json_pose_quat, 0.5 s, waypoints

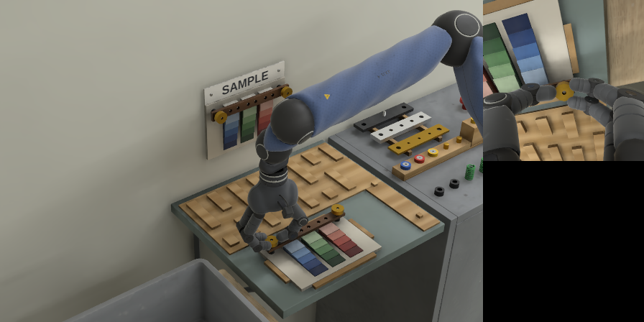R 654 64 36, 0 0 -100, 39 92 0, 17, tips 0 -22 158, 15 18 159, -15 17 160. Base. Camera -318 1038 1225, 61 -55 -57, -67 -74 0
{"arm": {"position": [0.654, 0.064, 0.036], "rotation": [0.001, -0.202, -0.979, 0.000], "gripper": 0.017, "thumb": [0.000, -0.022, 0.158], "index": [0.015, 0.018, 0.159], "middle": [-0.015, 0.017, 0.160]}, "base": [0.000, 0.000, 0.000]}

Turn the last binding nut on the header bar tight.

{"arm": {"position": [0.654, 0.065, 0.035], "rotation": [0.003, -0.368, -0.930, 0.000], "gripper": 0.025, "thumb": [0.000, -0.027, 0.158], "index": [0.015, 0.022, 0.159], "middle": [-0.015, 0.021, 0.160]}}
